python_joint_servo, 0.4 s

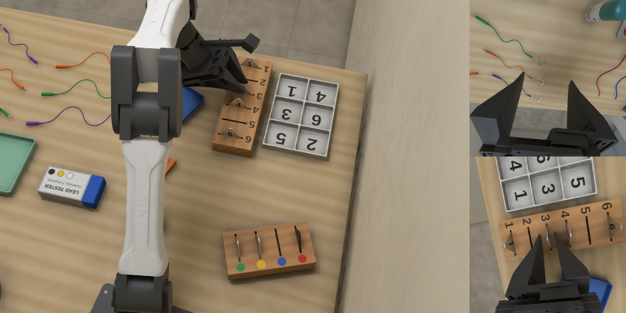R joints 15 51 55 79 119 -80, 528 -302 57, 5 -49 -87, -99 -10 0, 22. L joints 0 25 76 79 89 0, 397 296 113, -1 -2 -100, 0 100 -2, 75. Camera -87 -493 890, 47 16 -87, 32 -95 0
right.servo_j([0.257, 0.897, 0.964, 1.372, 2.079, -1.393])
right.gripper.move(0.022)
left.servo_j([0.000, 0.432, 1.331, 1.386, 1.546, -0.004])
left.gripper.move(0.075)

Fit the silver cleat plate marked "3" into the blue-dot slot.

right.servo_j([0.257, 0.904, 0.982, 1.350, 2.079, -1.397])
